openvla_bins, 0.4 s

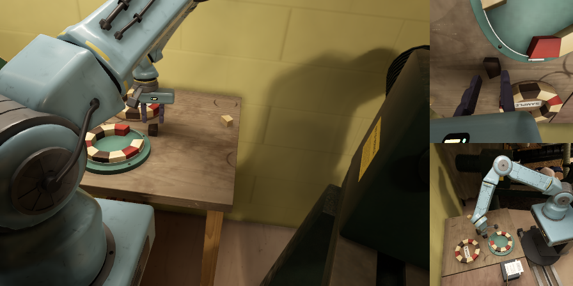R -194 -71 873, -7 86 51, -99 -3 -10, 35. Camera 513, 8 -81 -58

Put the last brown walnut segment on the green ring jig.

128 141 135 128 128 128 125
